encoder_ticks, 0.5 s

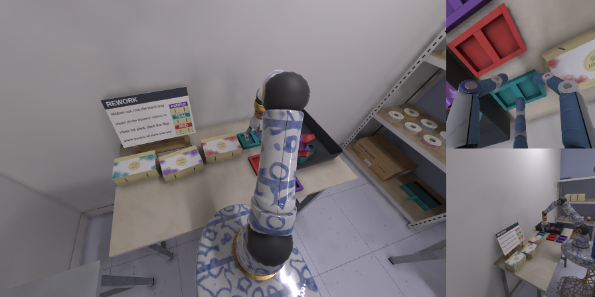R joints 22 37 -2 93 2 50 -58, 522 -199 133, 1 1 -100, 84 54 1, 50, tips 0 -33 147, 28 16 147, -29 16 147. Torso joints 556. Base. Camera 12 130 774, 60 -18 -78, -29 -96 0
2300,2468,2024,3106,2074,2615,1386,50,0,-33,147,28,16,147,-29,16,147,556,0,0,2048

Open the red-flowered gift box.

2301,2468,2025,3106,2075,2615,1385,50,0,-33,147,28,16,147,-29,16,147,556,13,111,2048
